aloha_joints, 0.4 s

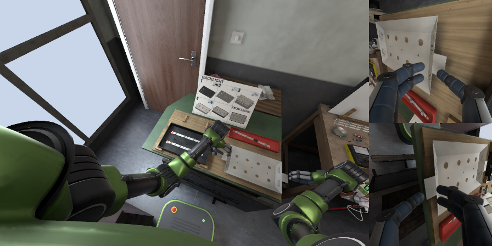R joints 44 21 77 -2 -96 -129, 462 -501 910, 6 60 -80, 7 79 60, 22, tips 0 -20 145, 12 19 147, -12 19 146. L joints -32 17 84 -3 -102 -64, 497 -116 916, -5 -60 -80, 8 80 -60, 22, tips 0 20 146, 12 -19 146, -12 -19 146. Torso joints 714. Base. Camera 103 19 1710, 55 17 -82, 29 -96 0
[-0.552, 0.305, 1.458, -0.053, -1.775, -1.118, 0.17, 0.000, 0.020, 0.146, 0.012, -0.019, 0.146, -0.012, -0.019, 0.146, 0.765, 0.371, 1.345, -0.038, -1.682, -2.248, 0.17, 0.000, -0.020, 0.145, 0.012, 0.019, 0.147, -0.012, 0.019, 0.146, 0.714, 0.000, 0.000, 0.000]

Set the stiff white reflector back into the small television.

[-0.542, 0.300, 1.414, -0.047, -1.732, -1.125, 0.17, 0.000, 0.020, 0.146, 0.012, -0.018, 0.146, -0.012, -0.018, 0.146, 0.754, 0.358, 1.317, -0.038, -1.642, -2.236, 0.17, 0.000, -0.020, 0.145, 0.012, 0.020, 0.147, -0.012, 0.019, 0.146, 0.714, 0.000, 0.000, 0.000]
